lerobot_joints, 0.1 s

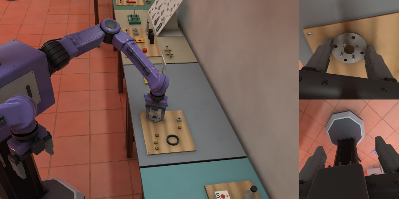R joints 144 40 61 128 101 90 -134, 343 -106 244, 0 0 -100, 0 -100 0, 94. L joints 139 85 20 102 -67 -81 -31, 425 486 14, 0 0 -100, 93 36 0, 61. Torso joints 778. Camera 863 -378 956, -37 66 -65, 84 53 7
{"right_j1.pos": 143.6, "right_j2.pos": 40.1, "right_j3.pos": 61.3, "right_j4.pos": 128.2, "right_j5.pos": 100.7, "right_j6.pos": 90.2, "right_j7.pos": -133.8, "right_grip.pos": 100, "left_j1.pos": 139.3, "left_j2.pos": 84.8, "left_j3.pos": 19.8, "left_j4.pos": 101.6, "left_j5.pos": -67.2, "left_j6.pos": -81.0, "left_j7.pos": -31.3, "left_grip.pos": 65, "t1.pos": 777.6}

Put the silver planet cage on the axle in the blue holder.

{"right_j1.pos": 143.6, "right_j2.pos": 40.1, "right_j3.pos": 61.3, "right_j4.pos": 128.2, "right_j5.pos": 100.7, "right_j6.pos": 90.2, "right_j7.pos": -133.8, "right_grip.pos": 100, "left_j1.pos": 140.3, "left_j2.pos": 85.5, "left_j3.pos": 20.0, "left_j4.pos": 101.9, "left_j5.pos": -67.0, "left_j6.pos": -82.6, "left_j7.pos": -30.7, "left_grip.pos": 56, "t1.pos": 777.6}
